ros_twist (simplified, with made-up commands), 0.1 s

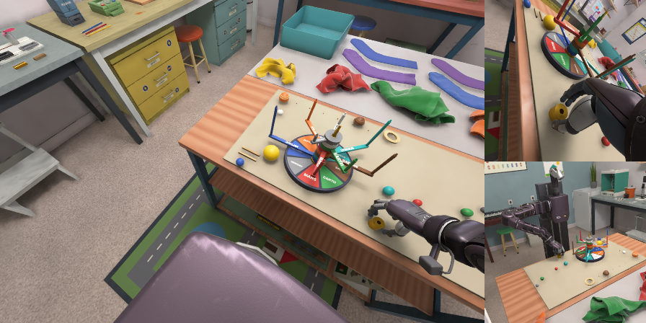R 409 -174 36, 0 0 -100, 64 77 0, 35, tips 12 16 105, 20 63 105, 5 63 105, -8 34 56, -18 33 50. Base. Camera 106 39 513, 43 32 -85, 59 -80 0

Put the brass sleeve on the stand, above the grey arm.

twist: {linear: {x: 0.000, y: 0.004, z: -0.026}, angular: {x: 0.00, y: 0.00, z: 0.00}}
gripper: {position: 0.025}
thumb: {thumb_x: 0.001, thumb_y: 0.023, thumb_z: 0.001}
index: {index_x: 0.000, index_y: -0.022, index_z: 0.000}
middle: {middle_x: 0.000, middle_y: -0.023, middle_z: 0.000}
ring: {ring_x: 0.000, ring_y: 0.000, ring_z: 0.000}
little: {little_x: 0.000, little_y: 0.000, little_z: 0.000}
cmd_vel: {linear: {x: 0.000, y: 0.000}, angular: {z: 0.00}}
